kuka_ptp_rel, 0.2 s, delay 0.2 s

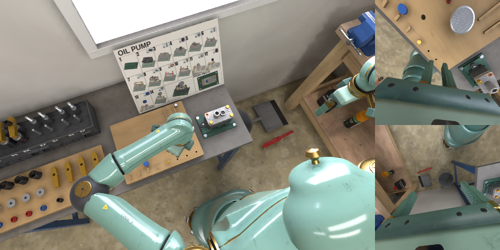R joints 59 93 -39 135 141 -120 84, 310 -381 236, 0 0 -100, 0 100 0, 110. L joints 91 41 -95 119 113 -102 -33, 407 150 116, 1 -1 -100, 60 -80 1, 21. Torso joints 326. Base. Camera 189 211 953, 33 -13 -94, -38 -93 0

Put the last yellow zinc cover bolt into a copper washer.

R: PTP_REL {A1 -0.02, A2 0.03, A3 -0.06, A4 -0.10, A5 -0.08, A6 0.09, A7 -0.18}
L: PTP_REL {A1 -3.22, A2 3.13, A3 -1.07, A4 -0.38, A5 -4.53, A6 3.24, A7 4.76}
